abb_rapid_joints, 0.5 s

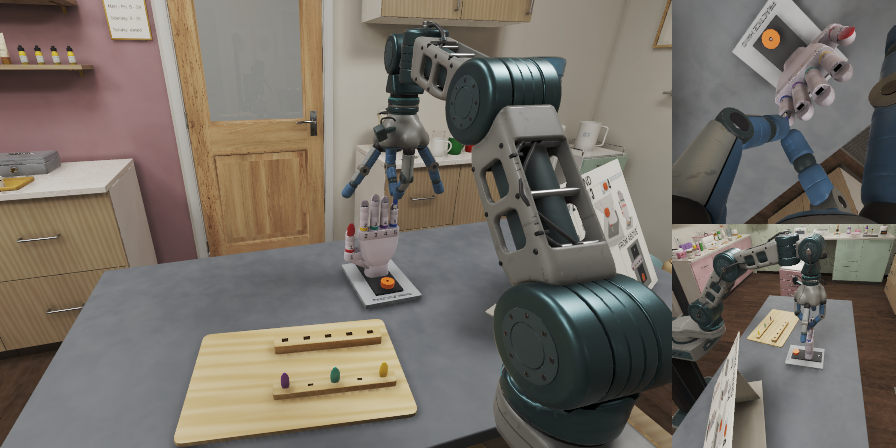R joints -1 3 34 52 3 94 -2, 685 -20 1081, 0 0 -100, 100 -6 0, 0, tips 0 -7 157, 109 0 151, 0 10 157, -98 0 156. Torso joints 575. Base. Camera 35 297 1322, 88 -25 -41, -27 -96 0
MoveAbsJ [-0.7,3.1,33.8,51.7,3.2,94.4,-2.4], vmax, fine, tool0;
g_MoveTo 0.0;
Set_thumb [0.0,-7.0,156.8];
Set_index [108.6,0.0,150.6];
Set_middle [0.0,9.7,156.7];
Set_ring [-97.6,0.0,156.1];
Set_torso [574.8];
Set_base [0.0,0.0,0.0];

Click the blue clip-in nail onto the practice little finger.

MoveAbsJ [-0.8,2.9,33.5,53.8,5.2,92.5,-4.1], vmax, fine, tool0;
Set_thumb [0.0,5.0,149.7];
Set_index [108.9,0.0,150.3];
Set_middle [0.0,-10.2,144.4];
Set_ring [-98.3,0.0,155.6];
